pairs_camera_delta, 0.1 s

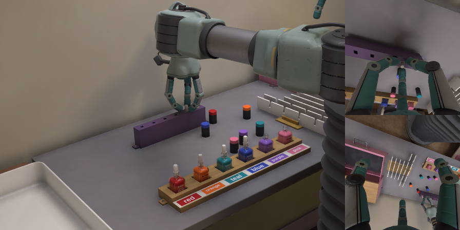R 434 -242 1247, 7 91 40, -91 22 -34, 142, tips 0 -82 147, 71 41 147, -71 41 147. L 37 -27 1391, 7 91 41, 18 -41 89, 20, tips 0 18 146, 16 -9 146, -16 -9 146. Base. Camera 616, -6 -91 -41

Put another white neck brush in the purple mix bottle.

R: position x=+0 y=+0 z=+0 rotation rx=+0.1 ry=+0.0 rz=+0.0 | L: position x=+0 y=+1 z=+0 grip=+1 thumb thumb_x=+0 thumb_y=+0 thumb_z=+0 index index_x=-1 index_y=+1 index_z=+0 middle middle_x=+0 middle_y=+0 middle_z=+0
